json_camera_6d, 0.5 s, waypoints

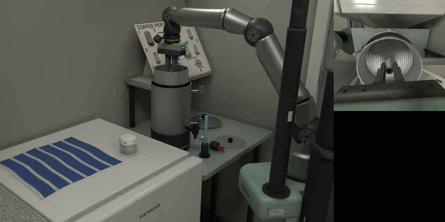R 18 -164 1485, -1 94 34, -82 -20 54, 18. Base. Camera 686, 1 -94 -34
{"arm": {"position": [0.018, -0.164, 1.485], "rotation": [-0.577, 0.273, -0.770, -0.817, -0.204, 0.539], "gripper": 0.018}, "base": [0.000, 0.000, 0.000]}

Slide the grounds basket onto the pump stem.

{"arm": {"position": [0.018, -0.139, 1.493], "rotation": [-0.578, 0.266, -0.772, -0.816, -0.203, 0.541], "gripper": 0.000}, "base": [0.000, 0.000, 0.000]}
